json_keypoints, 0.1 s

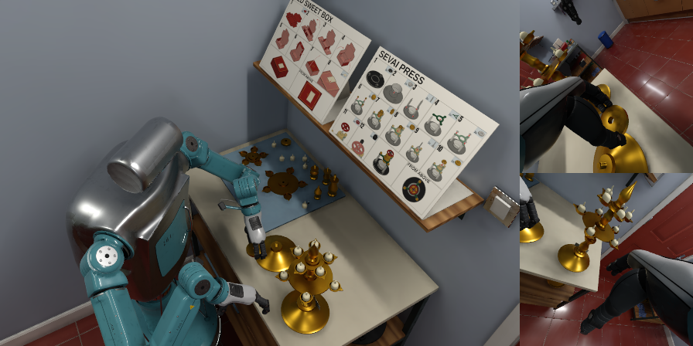R 462 -194 248, 0 0 -100, 90 43 0, 96, tips 15 -12 123, 21 106 124, 4 106 125. L 402 78 132, 1 0 -100, -68 73 -1, 52, tips 15 -7 125, 24 -74 125, 6 -74 125. Base. Camera 697 -719 1347, -23 67 -71, 95 32 -1
{"right": {"points": [461.8, -194.0, 367.8, 409.2, -219.2, 248.0, 513.9, -169.2, 247.7], "thumb": [15.0, -12.0, 123.1], "index": [21.2, 105.6, 124.3], "middle": [4.1, 106.3, 125.3]}, "left": {"points": [400.9, 78.8, 252.4, 377.5, 104.9, 132.1, 426.7, 51.8, 132.8], "thumb": [15.1, -6.7, 124.9], "index": [23.5, -73.8, 125.4], "middle": [6.4, -74.4, 125.2]}, "base": [0.0, 0.0, 0.000]}

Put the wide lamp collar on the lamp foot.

{"right": {"points": [461.7, -193.9, 368.0, 409.2, -219.2, 248.2, 513.8, -169.2, 247.8]}, "left": {"points": [426.4, 125.5, 243.4, 411.7, 147.3, 122.9, 446.1, 101.2, 124.1], "thumb": [15.9, -21.7, 124.5], "index": [22.6, -66.4, 124.1], "middle": [6.3, -67.5, 123.3]}}
